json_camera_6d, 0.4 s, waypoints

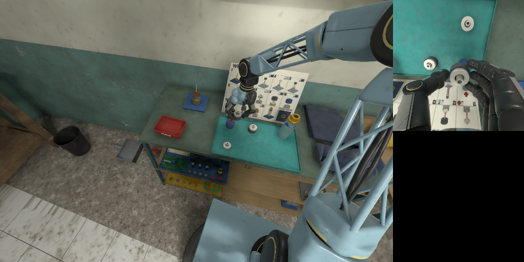R 221 -90 875, 0 58 81, -97 -19 13, 46, tips 0 -32 176, 30 27 177, 0 37 179, -30 27 177. Camera 792, 0 -59 -81
{"arm": {"position": [0.221, -0.090, 0.875], "rotation": [-0.231, 0.789, -0.569, -0.973, -0.188, 0.134], "gripper": 0.046, "thumb": [0.000, -0.032, 0.176], "index": [0.030, 0.027, 0.177], "middle": [0.000, 0.037, 0.179], "ring": [-0.030, 0.027, 0.177]}}

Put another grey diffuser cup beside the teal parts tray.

{"arm": {"position": [0.297, -0.002, 0.863], "rotation": [-0.231, 0.785, -0.575, -0.973, -0.186, 0.137], "gripper": 0.030, "thumb": [0.000, -0.028, 0.175], "index": [0.030, 0.027, 0.177], "middle": [0.000, 0.028, 0.177], "ring": [-0.030, 0.027, 0.177]}}
